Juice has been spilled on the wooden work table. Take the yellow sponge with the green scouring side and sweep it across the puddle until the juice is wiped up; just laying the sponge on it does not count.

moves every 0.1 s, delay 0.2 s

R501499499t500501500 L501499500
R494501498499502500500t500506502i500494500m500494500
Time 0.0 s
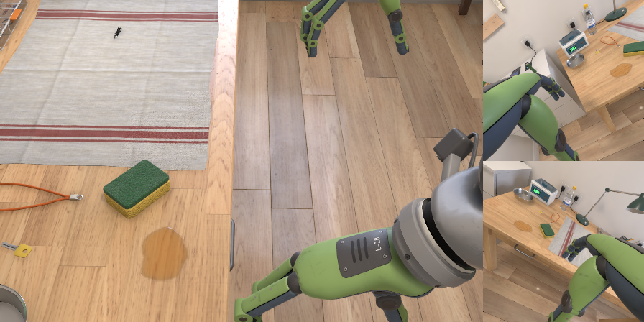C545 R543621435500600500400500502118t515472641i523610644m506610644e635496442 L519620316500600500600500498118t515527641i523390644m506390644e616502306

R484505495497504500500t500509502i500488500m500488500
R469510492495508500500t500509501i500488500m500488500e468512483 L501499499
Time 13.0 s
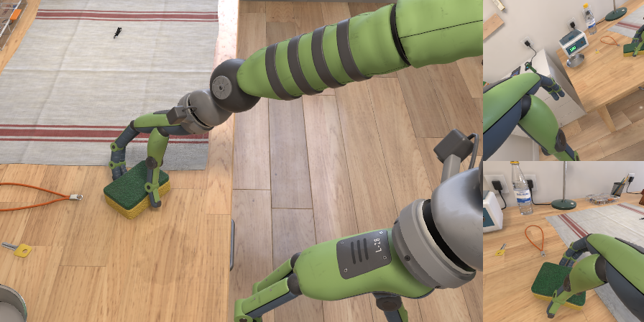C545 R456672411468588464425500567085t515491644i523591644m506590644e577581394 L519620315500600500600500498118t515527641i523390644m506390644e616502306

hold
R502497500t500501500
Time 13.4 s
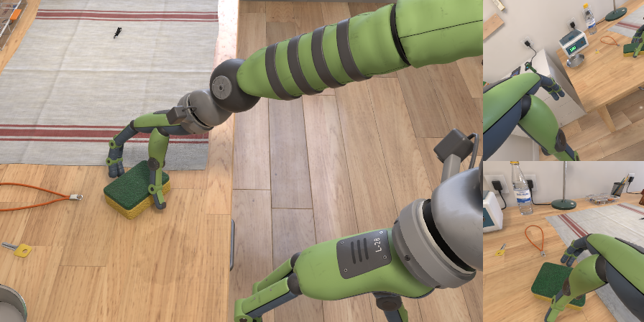C545 R456672411468588464425500567093t515487642i523594644m506594644e577581394 L519620315500600500600500498118t515527641i523390644m506390644e616502306

R503462500
R507454500
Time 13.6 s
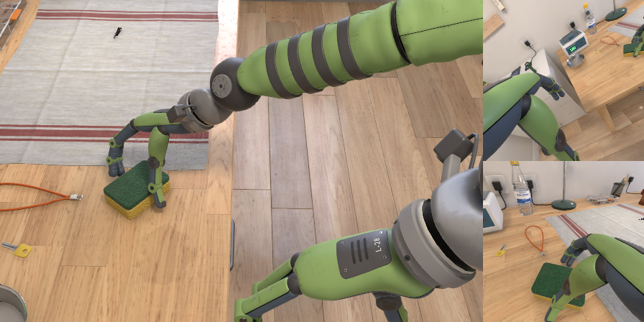C545 R456669411468588464426500567092t515487642i523594644m506594644e578578393 L519620315500600500600500498118t515527641i523390644m506390644e616502306

R513451501e510458486
R520453500e512453487
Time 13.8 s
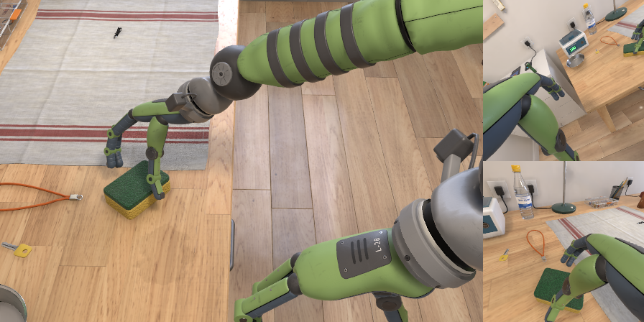C545 R457662411468588464425500567092t515487642i523594644m506594644e578572392 L519620315500600500600500498118t515527641i523390644m506390644e616502306

R525460501e513453490
R526467501e513455496
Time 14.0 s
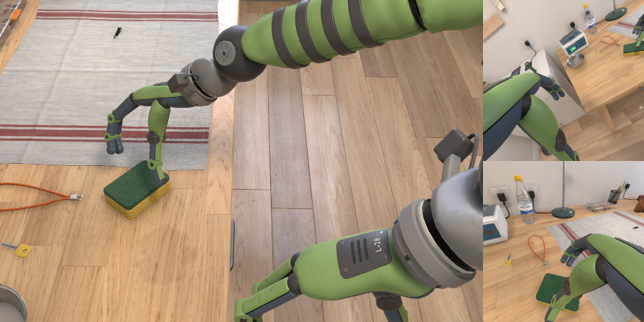C545 R459654411468588464425500567092t515487642i523594644m506594644e580565390 L519620315500600500600500498118t515527641i523390644m506390644e616501306

R523476500e511465498
R518483500e508475499
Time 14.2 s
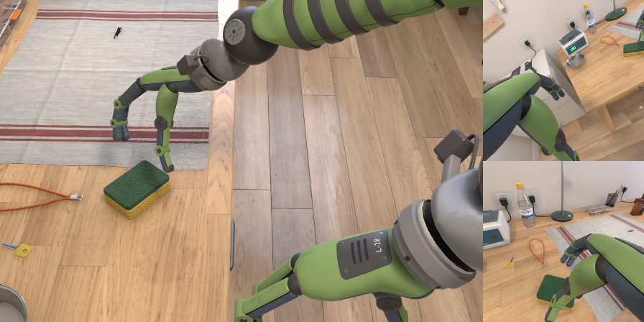C545 R463649411467588464426500567092t515488642i523594644m506594644e582556389 L519620315500600500600500498118t515527641i523390644m506390644e616502306

R511491500e505487499
R506495500e502495499
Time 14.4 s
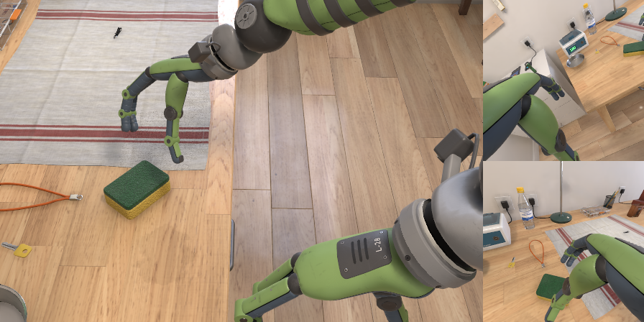C545 R467645411468588464426500567092t515488642i523594644m506594644e584551389 L519620315500600500600500498118t515527641i523390644m506390644e616502306

Re500501499
hold
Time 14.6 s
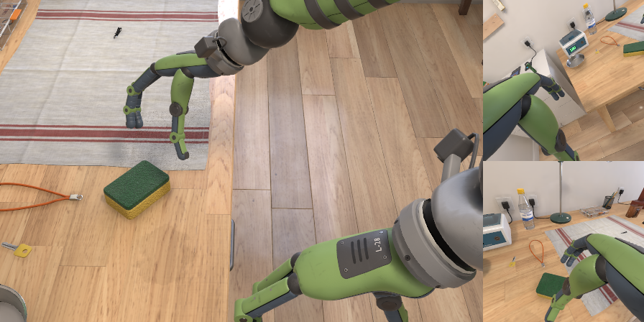C545 R468644411468588464426500567092t515488642i523594644m506594644e585549389 L519620315500600500600500498118t515527641i523390644m506390644e616502306

hold
hold
